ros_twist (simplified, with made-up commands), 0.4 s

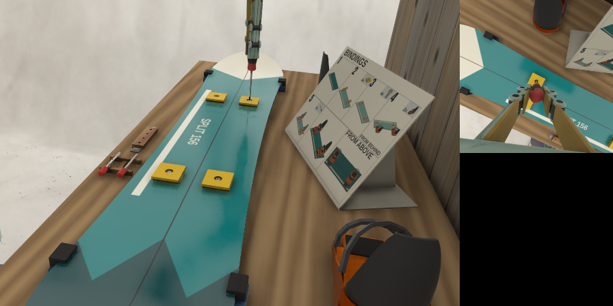R 538 -735 181, 1 -4 -100, -96 -29 0, 32. Base. Camera -765 -834 483, 88 10 -46, 14 -99 7

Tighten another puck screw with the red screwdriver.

twist: {linear: {x: 0.009, y: 0.001, z: 0.000}, angular: {x: 0.01, y: 0.00, z: -1.48}}
gripper: {position: 0.024}
cmd_vel: {linear: {x: 0.000, y: 0.000}, angular: {z: 0.000}}
